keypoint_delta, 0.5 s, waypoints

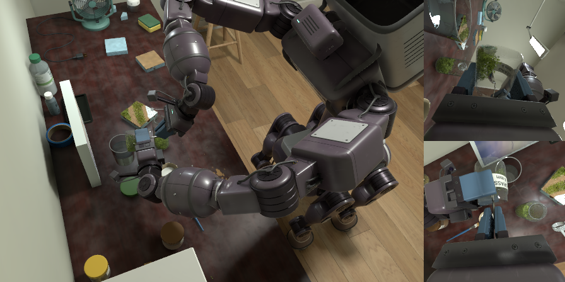R -107 839 700, -62 77 -12, -18 1 98, 7. L -164 866 686, -27 1 96, -4 -100 0, 63. Camera 1015, 4 78 62, 100 -5 0

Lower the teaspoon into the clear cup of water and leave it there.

R558528508468469502470469489 L500500500500506500500493500
